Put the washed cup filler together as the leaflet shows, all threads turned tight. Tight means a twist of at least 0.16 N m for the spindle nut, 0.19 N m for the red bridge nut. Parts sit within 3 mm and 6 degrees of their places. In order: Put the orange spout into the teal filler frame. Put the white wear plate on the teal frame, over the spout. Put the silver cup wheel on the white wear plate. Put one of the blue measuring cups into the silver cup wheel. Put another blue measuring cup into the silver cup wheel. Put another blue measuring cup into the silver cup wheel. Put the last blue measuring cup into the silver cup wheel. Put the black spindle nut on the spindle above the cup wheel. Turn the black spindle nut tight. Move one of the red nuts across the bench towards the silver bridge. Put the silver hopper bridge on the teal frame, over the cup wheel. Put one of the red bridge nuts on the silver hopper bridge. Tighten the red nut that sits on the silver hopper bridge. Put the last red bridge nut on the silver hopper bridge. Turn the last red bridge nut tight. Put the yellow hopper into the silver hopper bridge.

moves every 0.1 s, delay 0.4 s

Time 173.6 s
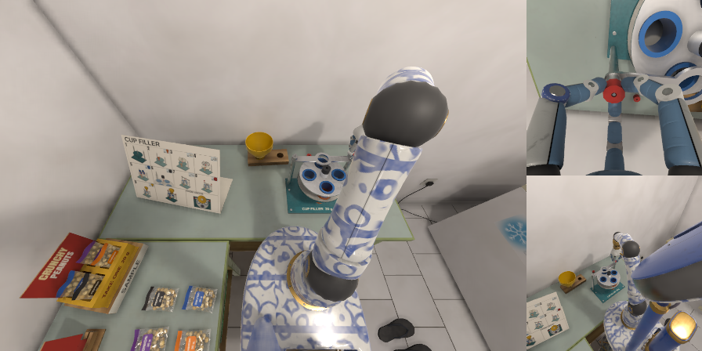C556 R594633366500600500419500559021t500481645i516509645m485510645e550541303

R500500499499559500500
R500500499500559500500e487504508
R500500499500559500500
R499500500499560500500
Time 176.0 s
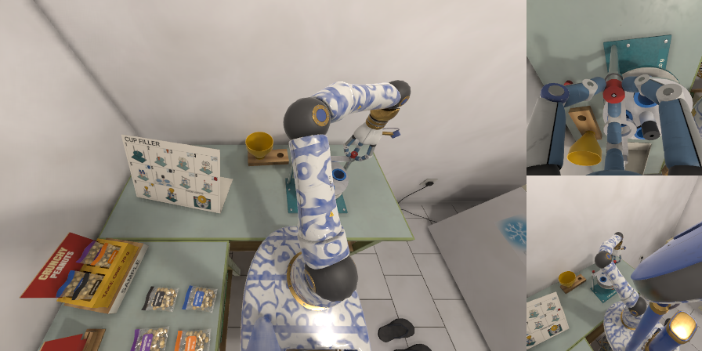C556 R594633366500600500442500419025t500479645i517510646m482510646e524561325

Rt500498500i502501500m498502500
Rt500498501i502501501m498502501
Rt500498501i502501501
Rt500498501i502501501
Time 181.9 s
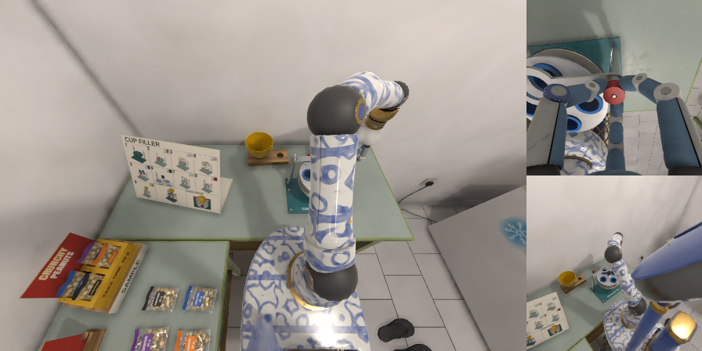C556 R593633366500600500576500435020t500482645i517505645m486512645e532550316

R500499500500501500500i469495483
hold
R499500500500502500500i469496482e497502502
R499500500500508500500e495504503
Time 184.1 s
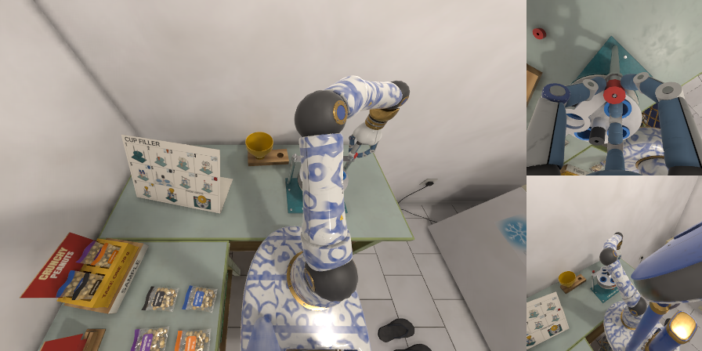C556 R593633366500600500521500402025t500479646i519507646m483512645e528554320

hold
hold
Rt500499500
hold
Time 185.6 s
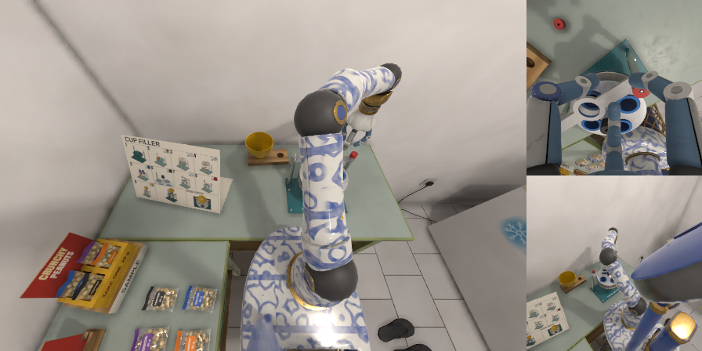C556 R585627379500600499549499413041t500471646i525514647m476514646e529556322

R490524516502463501500
R490525515502463500500
R490525515501463500500
R490527516501463500500
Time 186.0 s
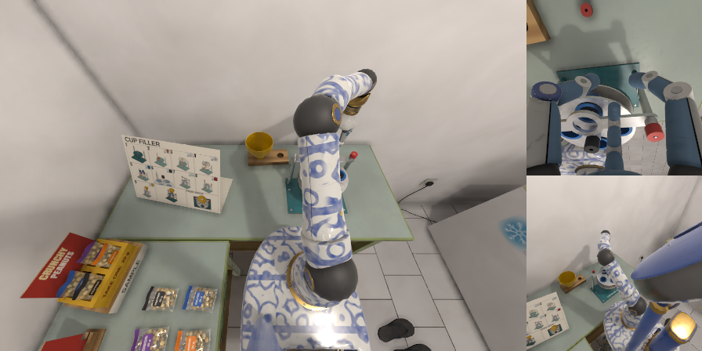C556 R579638389500600499588499452041t500471646i525514647m476514646e530561326

R489529517501463500500
R488531518501463500500e503520513
R487536521501465500500
R486540522501469500500
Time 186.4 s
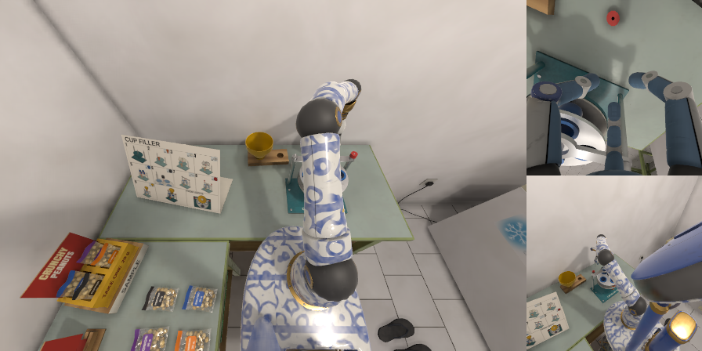C556 R574649396500600499600500508041t500471646i525514647m476514646e532566330

R488534519501480500500
R491524514501491501500
R495512507501497501500
R498504502
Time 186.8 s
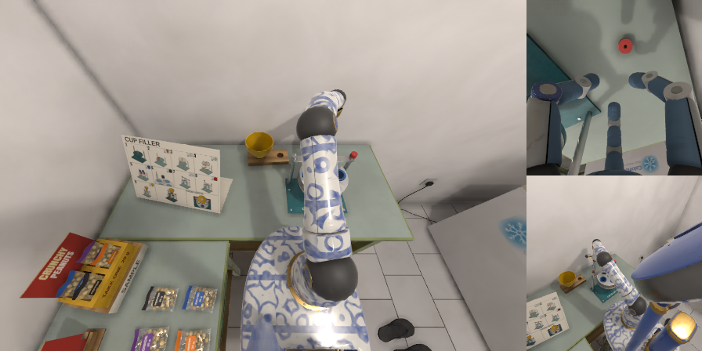C556 R569664404500600499581500558041t500471646i525514647m476514646e534577336

hold
hold
R501507501
R502515502
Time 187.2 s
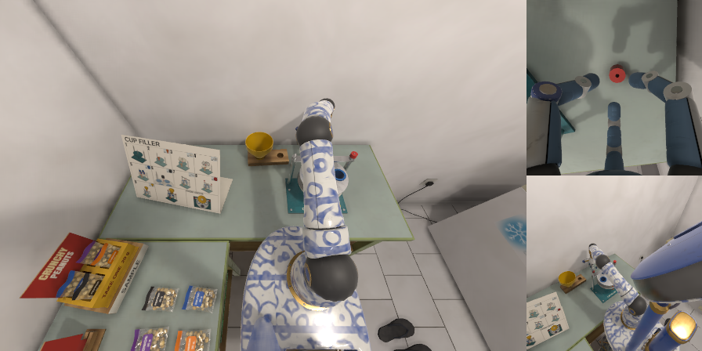C556 R566673409500600500572501569041t500471646i525514647m476514646e535582339

R502520502
R502520501
R501519500
R500515500
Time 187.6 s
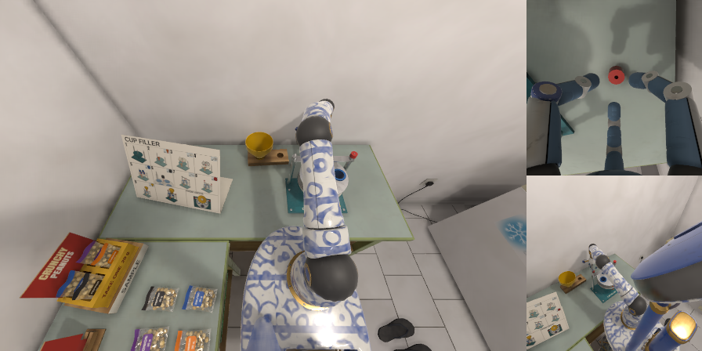C556 R566676410500600500572500569041t500471646i525514647m476514646e536585340

R500509500
hold
hold
Rt500502500i497499500m502499500
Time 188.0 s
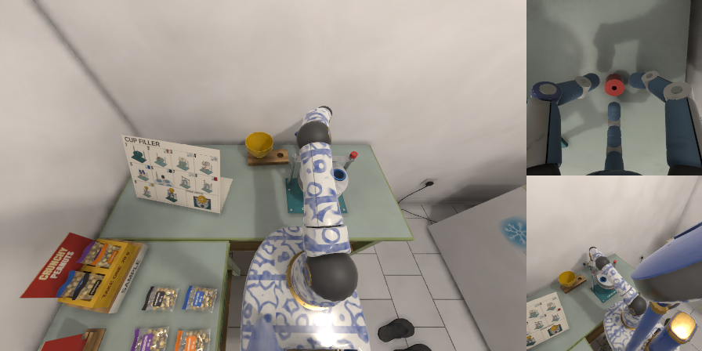C556 R566684410499600500572501569041t500471646i525514647m476514646e537589341

Rt500508500i492496500m507496500
Rt500511500i489494500m510494500
Rt500511500i489494500m510494500
Rt500506500i495497499m505497500
Rt500503498i494496496m506497496
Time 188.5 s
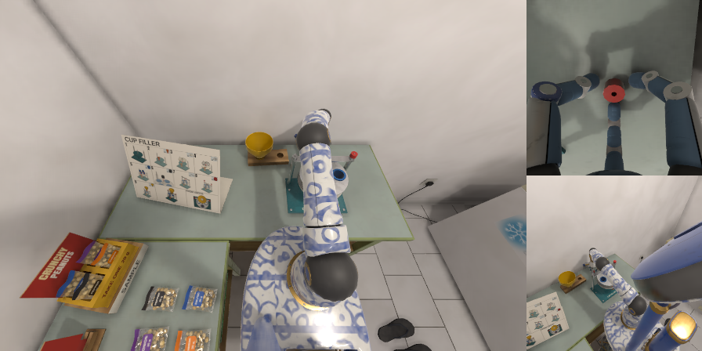C556 R566686410499600500572500569039t500472646i524514647m477513646e537590342

Rt500508495i488493492m512493492
Rt500511493i484490490m516491490
Ri485492492m515492492
Rt500511495
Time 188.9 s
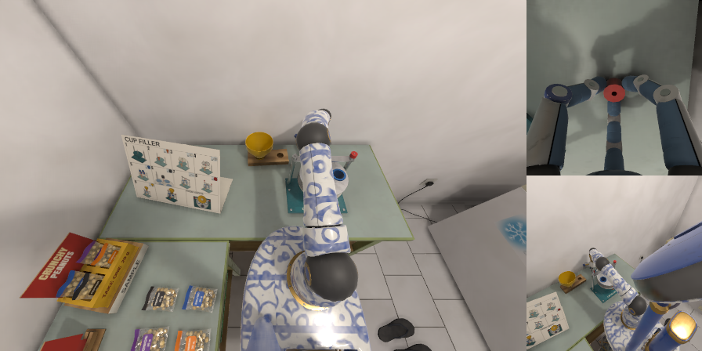C556 R566685410500600500572500569023t500481647i517510648m483510648e537590342

hold
Ri486491492
hold
R500498500
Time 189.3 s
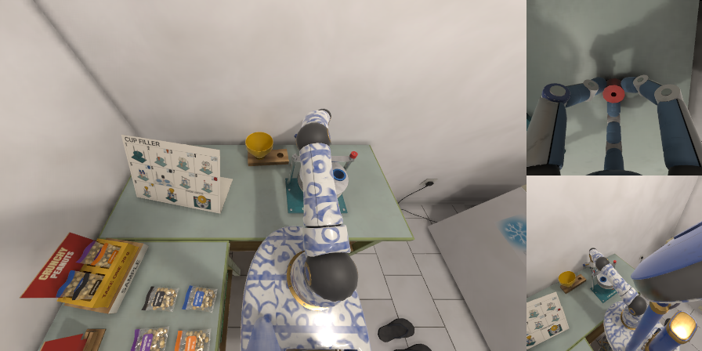C556 R566686410499600500572500569021t500481645i516509646m484509646e537590342

R499488498500498500500
R498476496500495500500
R494465491500485499500
R491458487500474499500
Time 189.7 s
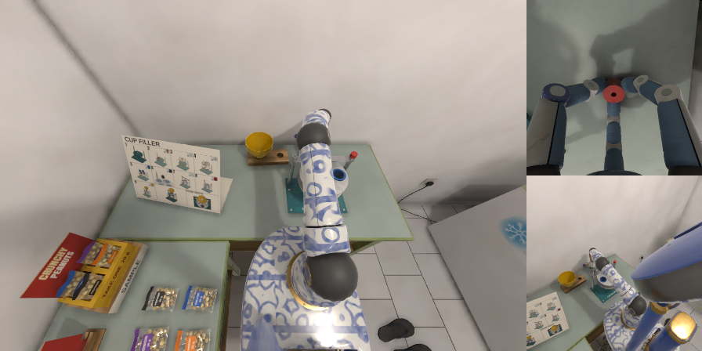C556 R566685410499600500572500569021t500481645i516509646m484509646e537589341

R490460487500466500500e494467484
R492466488500463500500e497473486
R493472489499462500500
R493474490499462500500
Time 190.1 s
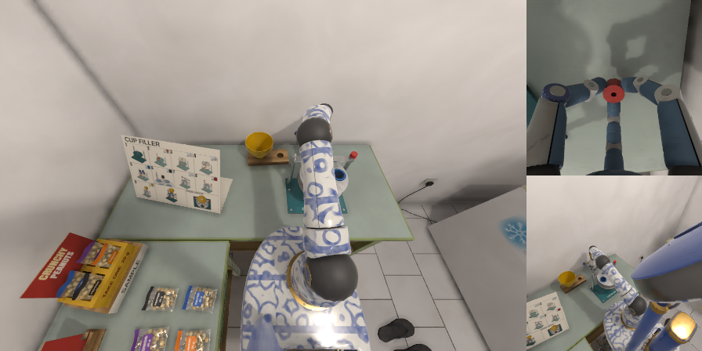C556 R564674407500600500560500580021t500481645i516509646m484509646e534577337

R494477491500463500500
R494478490500462500500
R493479490500462500500
R492480490500463500500
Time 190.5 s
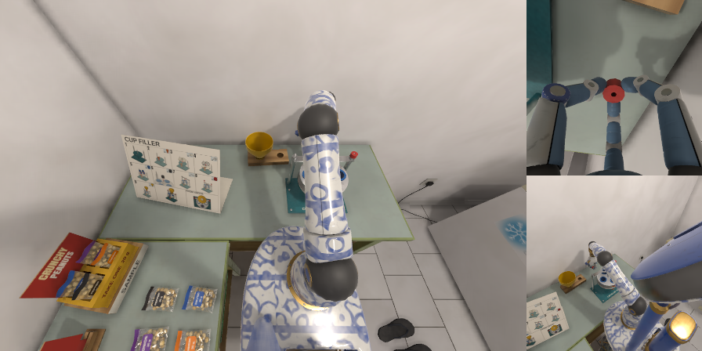C556 R561659402500600500508500600021t500481645i516509646m484509646e534566330

R492481489500463500500
R493482489500463500500
R492482488500462500500
R491482488500462499500e500486486
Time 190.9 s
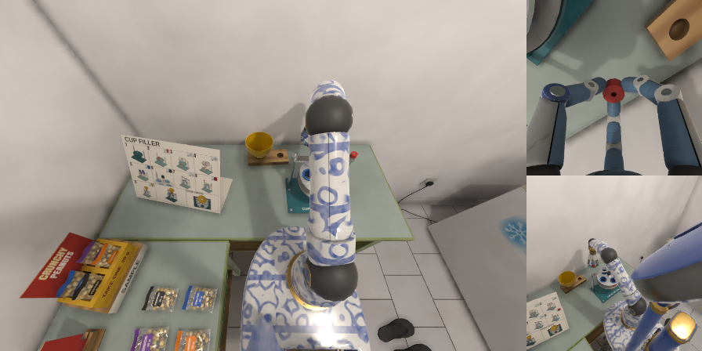C556 R558650398500600501452499588021t500481645i516509646m484509646e536557324

R491483487499462499500i487491492m515493492e500487486
R491484486499463500500e502487485
R491484486500463500500
R490485484500463500500
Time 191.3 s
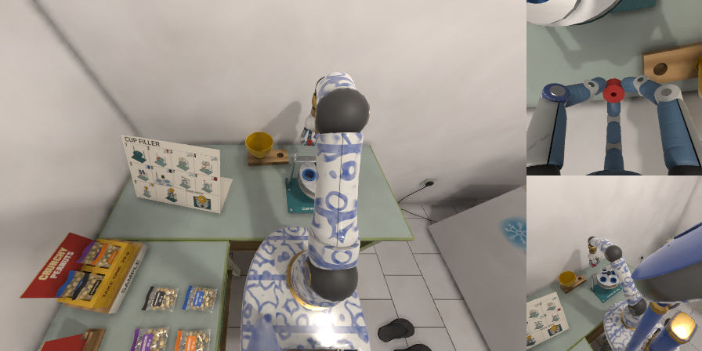C556 R554642393500600501412500548021t500481645i516509646m484509646e537550317

R488485483499462500500
R487485481499462500500
R485484479500462500500
R483484476500463500500
